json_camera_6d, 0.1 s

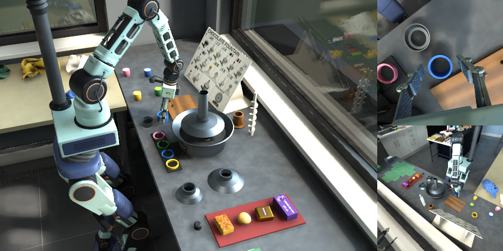R -124 -56 1973, -21 78 60, -1 -61 79, 80. Base. Camera 1971, 0 -79 -62
{"arm": {"position": [-0.124, -0.056, 1.973], "rotation": [-0.978, -0.157, -0.137, -0.012, -0.612, 0.791], "gripper": 0.080}, "base": [0.000, 0.000, 0.000]}

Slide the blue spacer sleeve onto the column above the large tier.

{"arm": {"position": [-0.124, -0.057, 1.973], "rotation": [-0.978, -0.157, -0.136, -0.012, -0.611, 0.791], "gripper": 0.046}, "base": [0.000, 0.000, 0.000]}
